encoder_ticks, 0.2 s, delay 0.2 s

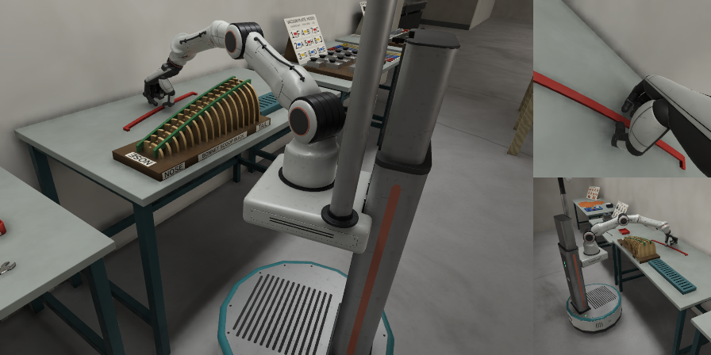R joints 31 62 47 -144 -49 151, 812 -368 808, -4 0 -100, 100 -5 -4, 13, tips 24 42 155, 24 91 157, 9 62 105, -14 57 94, -30 55 84. Torso joints 450. Base. Camera -116 890 1381, 28 -81 -51, -93 -35 6
2405,2754,2580,414,1495,3763,13,24,42,155,24,91,157,9,62,105,-14,57,94,-30,55,84,450,0,0,2048

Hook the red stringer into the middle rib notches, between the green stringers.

2404,2759,2582,415,1502,3757,13,24,42,155,24,91,157,9,62,105,-14,58,94,-30,55,85,450,0,0,2048
